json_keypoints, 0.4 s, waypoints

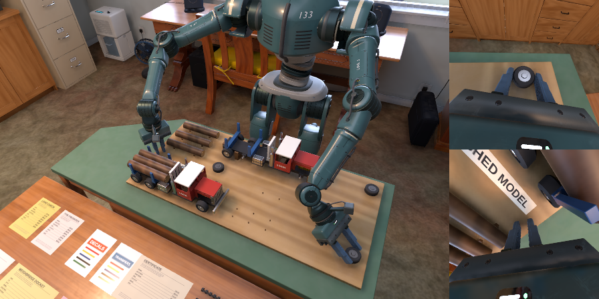R 515 -355 24, 0 0 -100, 87 -50 0, 16. L 616 417 30, 20 76 -62, 97 -26 0, 43. Base. Camera 1116 342 845, -61 -39 -69, -49 87 -6
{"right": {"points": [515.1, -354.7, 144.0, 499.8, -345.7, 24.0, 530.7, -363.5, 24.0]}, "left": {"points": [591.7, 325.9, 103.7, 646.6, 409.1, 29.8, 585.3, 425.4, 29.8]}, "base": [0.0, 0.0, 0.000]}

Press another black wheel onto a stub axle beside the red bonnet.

{"right": {"points": [513.6, -355.4, 131.0, 498.0, -345.9, 11.1, 529.0, -363.5, 11.0]}, "left": {"points": [591.3, 324.0, 114.9, 640.8, 409.0, 41.5, 591.3, 422.1, 41.2]}, "base": [0.1, -0.2, 0.000]}
